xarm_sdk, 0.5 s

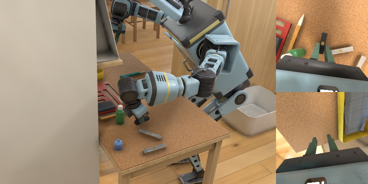R 517 -181 129, 21 -2 -98, 95 24 20, 35. L 526 475 49, -34 -31 -89, -41 90 -15, 17. Base. Camera 845 1503 796, -25 -83 -50, -96 26 4
right.set_servo_cartesian([517.2, -180.8, 128.9, 168.4, 4.2, 103.3])
right.set_gripper_position(267)
left.set_servo_cartesian([526.0, 475.4, 48.9, -170.3, -25.8, -159.8])
left.set_gripper_position(133)
base.move(0.0, 0.0, 0.0)

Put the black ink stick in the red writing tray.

right.set_servo_cartesian([517.1, -180.8, 129.0, 168.4, 4.2, 103.3])
left.set_servo_cartesian([497.4, 475.5, 74.5, -170.4, -26.1, -145.4])
left.set_gripper_position(100)
base.move(0.0, 0.2, 0.0)
